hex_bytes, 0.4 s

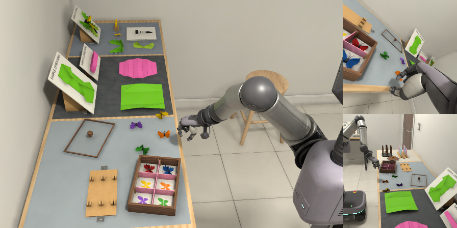R 76 894 989, -11 99 6, -84 -13 52, 11, tips 13 23 104, 13 56 105, 6 37 62, -8 34 55. Base. Camera 982, 2 62 78, 100 -3 0

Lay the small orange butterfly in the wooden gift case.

76B9F984D7BE7F9BA0DDF800800800800800800800800800800800800800800800
